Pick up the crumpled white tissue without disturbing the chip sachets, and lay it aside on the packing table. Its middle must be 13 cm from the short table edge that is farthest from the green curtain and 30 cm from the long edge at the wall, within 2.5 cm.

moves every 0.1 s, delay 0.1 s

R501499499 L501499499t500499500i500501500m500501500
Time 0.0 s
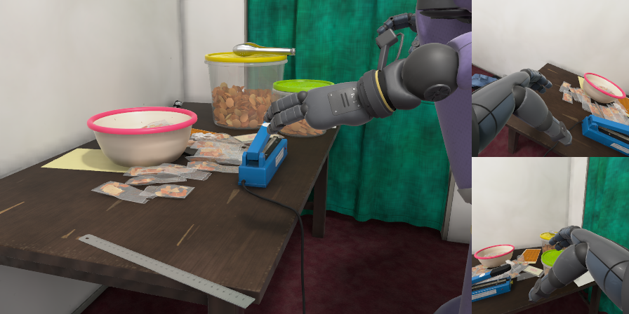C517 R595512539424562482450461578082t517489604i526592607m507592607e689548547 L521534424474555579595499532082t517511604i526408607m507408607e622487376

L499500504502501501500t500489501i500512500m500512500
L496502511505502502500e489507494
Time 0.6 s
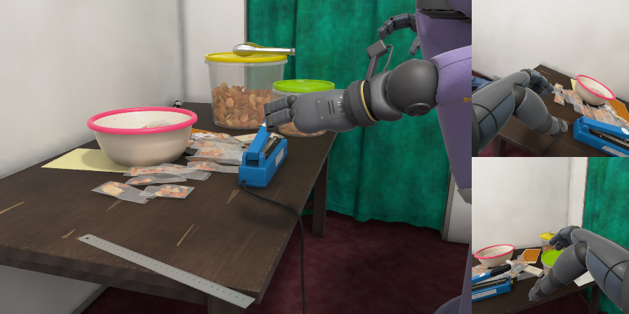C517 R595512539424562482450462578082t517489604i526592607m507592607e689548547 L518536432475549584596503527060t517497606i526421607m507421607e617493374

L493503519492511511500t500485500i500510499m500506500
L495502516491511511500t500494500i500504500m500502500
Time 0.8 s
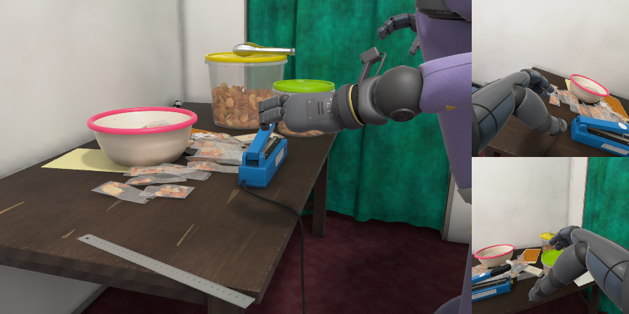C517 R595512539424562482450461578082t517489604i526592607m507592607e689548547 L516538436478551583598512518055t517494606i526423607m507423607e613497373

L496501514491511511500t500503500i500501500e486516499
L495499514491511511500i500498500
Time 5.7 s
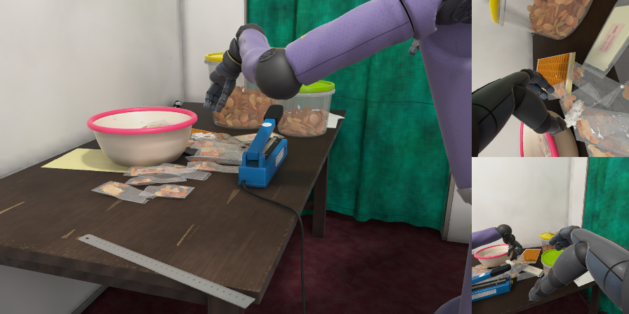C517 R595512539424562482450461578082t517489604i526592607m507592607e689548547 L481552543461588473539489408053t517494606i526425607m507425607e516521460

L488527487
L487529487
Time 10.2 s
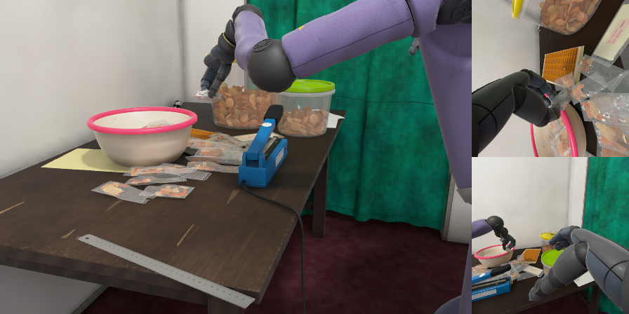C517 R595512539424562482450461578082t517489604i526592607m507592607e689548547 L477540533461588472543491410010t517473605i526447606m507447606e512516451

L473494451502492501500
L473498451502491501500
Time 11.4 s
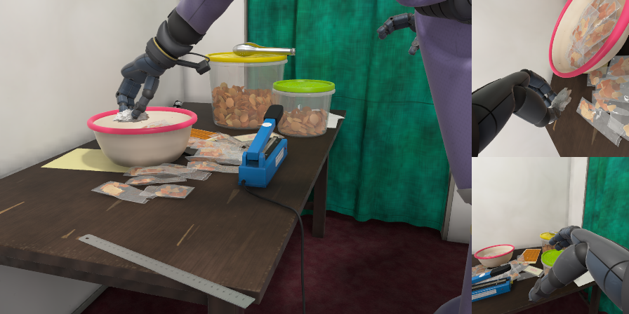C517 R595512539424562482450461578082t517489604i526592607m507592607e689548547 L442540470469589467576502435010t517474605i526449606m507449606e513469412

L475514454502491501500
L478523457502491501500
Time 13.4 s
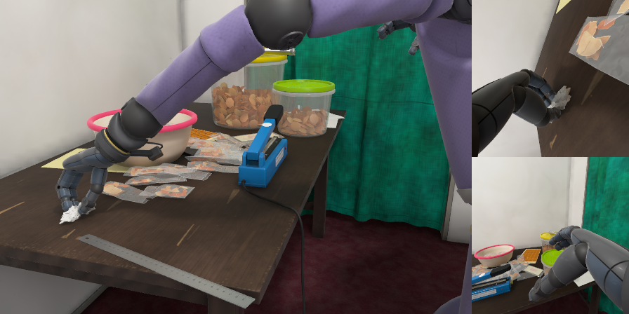C517 R595512539424562482450461578082t517489604i526592607m507592607e689548547 L424577437475590465590508458010t517474605i526449606m507449606e511496414

hold
hold
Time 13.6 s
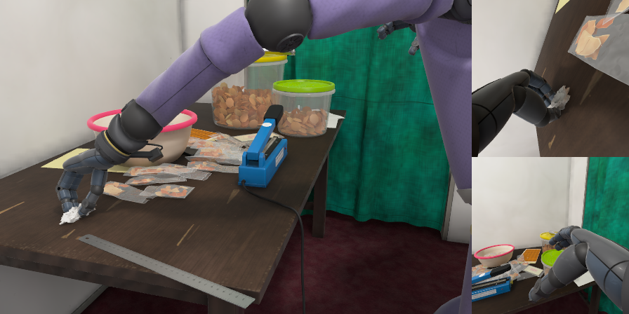C517 R595512539424562482450462578082t517489604i526592607m507592607e689548547 L424577438475590465590508458010t517474605i526449606m507449606e511496414

hold
hold
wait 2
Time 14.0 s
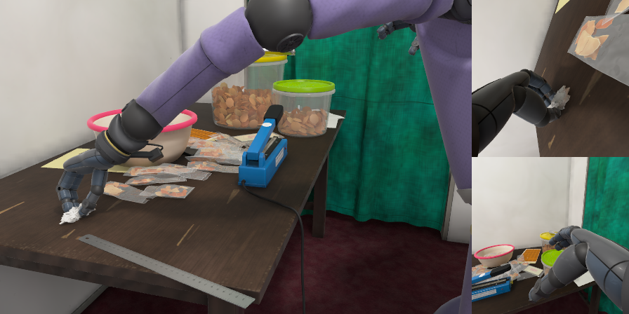C517 R595512539424562482450461578082t517489604i526592607m507592607e689548547 L424577438475590465590508458010t517474605i526449606m507449606e511496414

hold
Lt500502501i500497501m500497501
Lt500510501i500488501m500488501
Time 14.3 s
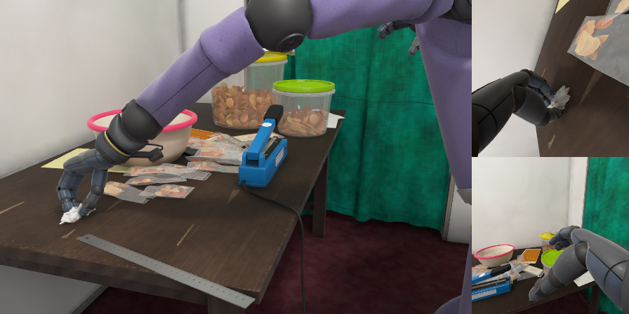C517 R595512539424562482450461578082t517489604i526592607m507592607e689548547 L424577438475590465590508458010t517474605i526449606m507449606e511496414

Lt500517501i500480501m500482501
Lt500517500i500481500m500482500
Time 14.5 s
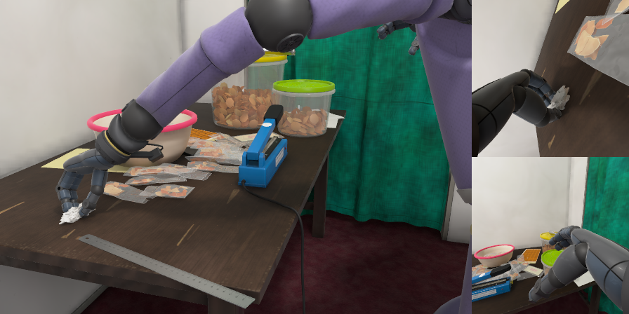C517 R595512539424562482450461578082t517489604i526592607m507592607e689548547 L424577438475590465590508458016t517477606i526445607m507445607e511496414

Lm500488499
Li500494499m500494499
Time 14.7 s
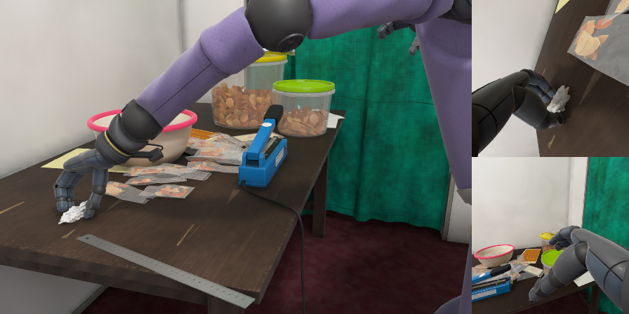C517 R595512539424562482450461578082t517489604i526592607m507592607e689548547 L424577438475590465590508458041t517488606i526432607m507432607e511496414

hold
hold
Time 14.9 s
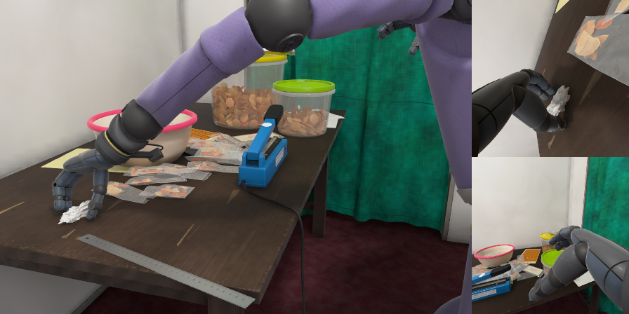C517 R595512539424562482450461578082t517489604i526592607m507592607e689548547 L424577438475590465590508458051t517493606i526427607m507427607e511496414

hold
hold
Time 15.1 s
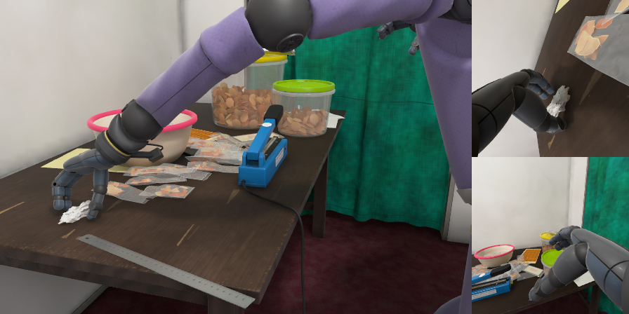C517 R595512539424562482450461578082t517489604i526592607m507592607e689548547 L424577438475590465590508458052t517494606i526426606m507426606e511496414

L502492500
L503484501
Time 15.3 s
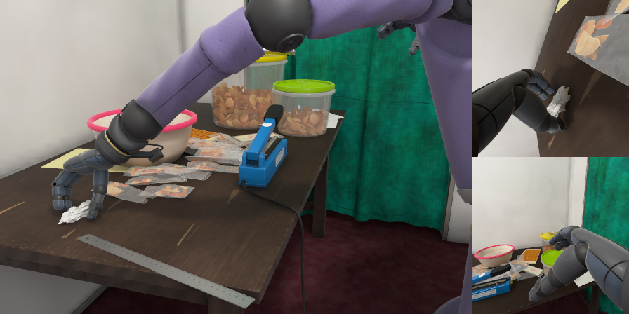C517 R595512539424562482450461578082t517489604i526592607m507592607e689548547 L424577438475590465590508458052t517494606i526426606m507426606e511496414

L504473503
L505463505
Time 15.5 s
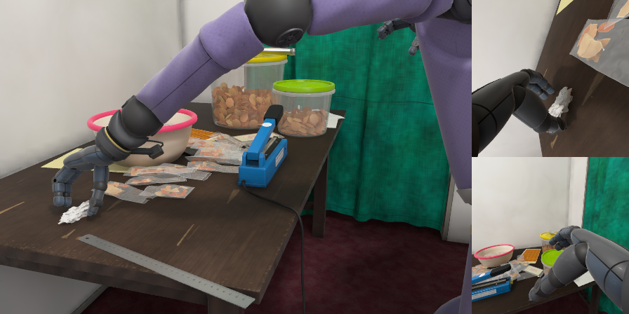C517 R595512539424562482450461578082t517489604i526592607m507592607e689548547 L425575438475590465590508458053t517494606i526426606m507426606e511494414

L506456507
L508454508
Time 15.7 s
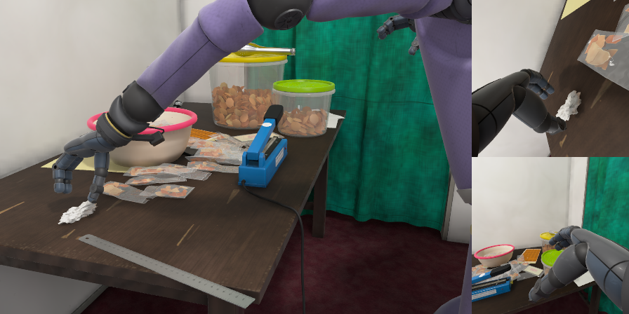C517 R595512539424562482450461578082t517489604i526592607m507592607e689548547 L425567439475590465590508458053t517494606i526426606m507426606e511487413

L508460508
L506470506
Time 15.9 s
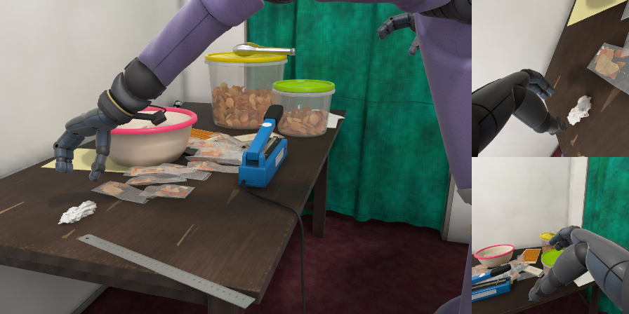C517 R595512539424562482450461578082t517489604i526592607m507592607e689548547 L427558441475590465590508458053t517494606i526426606m507426606e512478412

L504483503
L502492501
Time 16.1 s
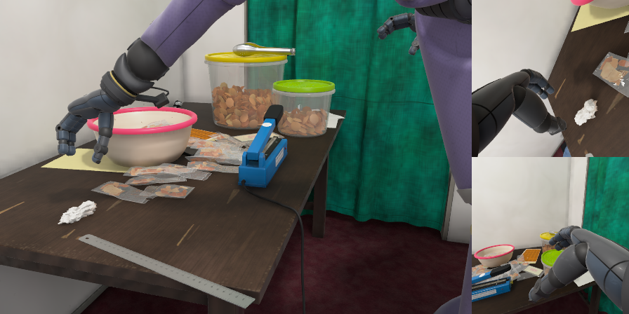C517 R595512539424562482450461578082t517489604i526592607m507592607e689548547 L428551443475590465590508458053t517494606i526426606m507426606e512473412

hold
hold
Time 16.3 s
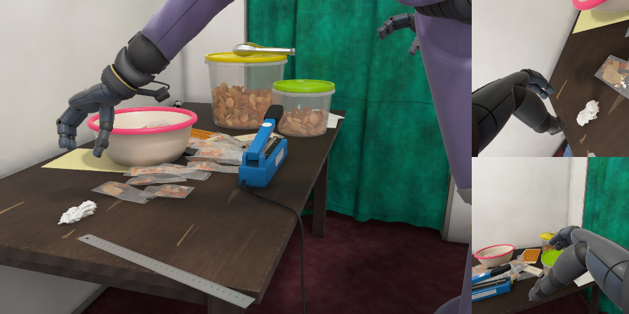C517 R595512539424562482450462578082t517489604i526592607m507592607e689548547 L428550443475590465590508458053t517494606i526426606m507426606e513472411

hold
hold
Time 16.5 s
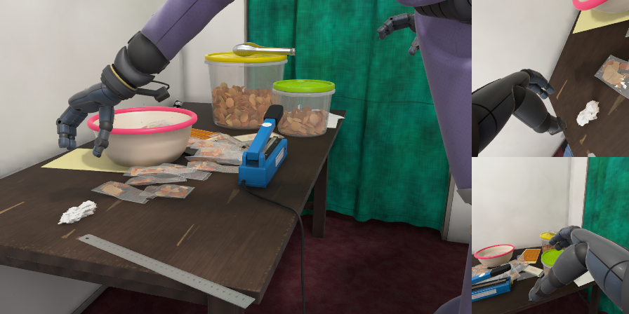C517 R595512539424562482450462578082t517489604i526592607m507592607e689548547 L428550443475590465590508458053t517494606i526426606m507426606e513472411

hold
hold
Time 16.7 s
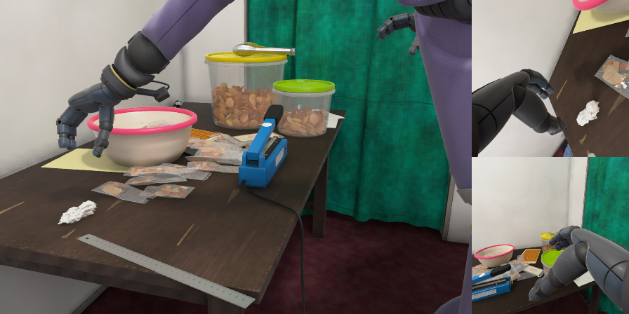C517 R595512539424562482450461578082t517489604i526592607m507592607e689548547 L428550443475590465590508458053t517494606i526426606m507426606e513472411

hold
hold
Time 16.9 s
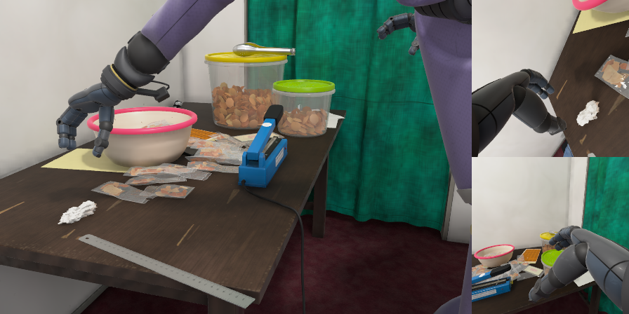C517 R595512539424562482450461578082t517489604i526592607m507592607e689548547 L428550443475590465590508458053t517494606i526426606m507426606e513472411

hold
hold
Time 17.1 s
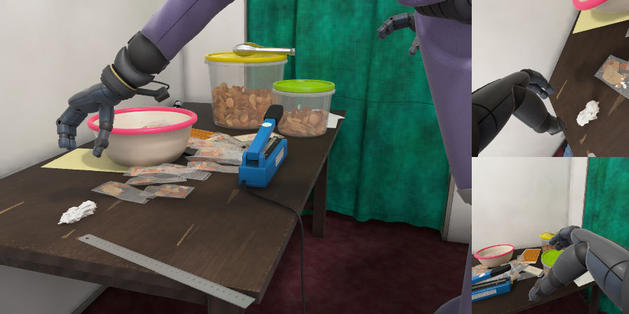C517 R595512539424562482450461578082t517489604i526592607m507592607e689548547 L428550443475590465590508458053t517494606i526426606m507426606e513472411

done
